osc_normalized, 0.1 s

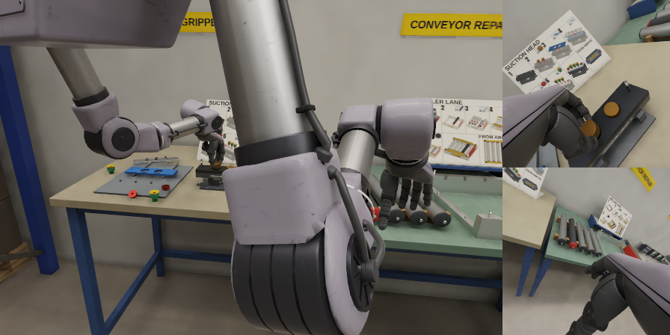R 400 -340 167, 0 0 -100, 100 0 0, 96, tips 15 -12 123, 26 105 124, 5 106 125, -16 106 122, -40 102 103. L 561 290 91, 0 0 -100, -96 -27 0, 23, tips 15 -26 124, 22 -65 125, 5 -64 125, -12 -42 56, -28 -39 51. Base. Camera -201 -436 444, 76 56 -33, 60 -80 2

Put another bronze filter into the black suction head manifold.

[0.000, 0.000, 0.000, 0.000, 0.000, 0.000, -1.00, 0.000, 0.000, 0.000, 0.000, 0.000, 0.000, 0.000, 0.000, 0.000, 0.000, 0.000, 0.000, 0.000, 0.000, 0.000, 0.001, 0.001, -0.013, 0.000, 0.000, 0.000, 0.82, 0.000, 0.000, 0.000, 0.000, 0.000, 0.000, 0.000, 0.000, 0.000, 0.000, 0.000, 0.000, 0.000, 0.000, 0.000, 0.000, 0.000, 0.000]
